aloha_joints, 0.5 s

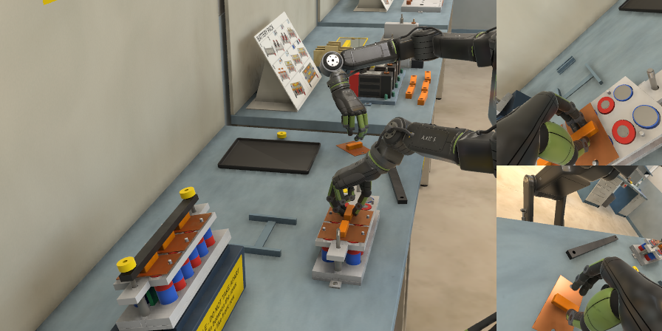R joints 75 56 -83 72 119 -95 -110, 440 -336 49, 0 0 -100, -58 82 0, 28, tips 15 26 125, 24 68 126, 6 68 125, -10 40 66, -22 39 60. L joints 98 69 -109 125 52 -54 58, 452 248 95, 2 0 -100, -98 19 -2, 11, tips 16 -36 123, 23 -62 125, 6 -62 124, -10 -43 56, -22 -42 51. Torso joints 428. Base. Camera 460 1640 822, 14 -90 -40, -99 -14 -4
[1.706, 1.211, -1.906, 2.188, 0.913, -0.949, 1.020, 0.11, 0.016, -0.036, 0.123, 0.023, -0.062, 0.125, 0.006, -0.062, 0.124, -0.010, -0.043, 0.056, -0.022, -0.042, 0.051, 1.308, 0.981, -1.451, 1.257, 2.070, -1.662, -1.926, 0.29, 0.015, 0.026, 0.125, 0.024, 0.068, 0.126, 0.006, 0.068, 0.125, -0.010, 0.040, 0.066, -0.022, 0.039, 0.060, 0.428, 0.000, 0.000, 0.000]

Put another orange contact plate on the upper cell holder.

[1.704, 1.211, -1.907, 2.187, 0.912, -0.947, 1.021, 0.16, 0.016, -0.034, 0.123, 0.023, -0.064, 0.125, 0.006, -0.064, 0.124, -0.010, -0.043, 0.056, -0.021, -0.041, 0.051, 1.256, 0.957, -1.453, 1.217, 2.051, -1.625, -1.969, 0.29, 0.015, 0.026, 0.125, 0.024, 0.069, 0.126, 0.006, 0.068, 0.125, -0.010, 0.040, 0.066, -0.021, 0.039, 0.060, 0.428, 0.000, 0.000, 0.000]
